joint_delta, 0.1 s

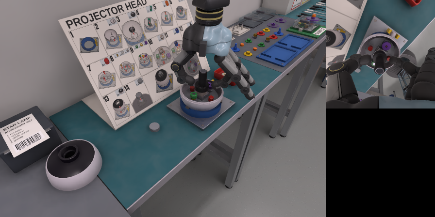R joints 53 36 20 110 -20 38 138, 552 -382 80, 0 0 -100, -93 -36 1, 45, tips 0 -35 158, 30 124 158, 0 33 160, -30 123 158. Torso joints 479. Camera 313 72 439, 49 -57 -66, -78 -62 -4

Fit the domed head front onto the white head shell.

R500498500501501501500499t500500500i500501499m500500500r500501499
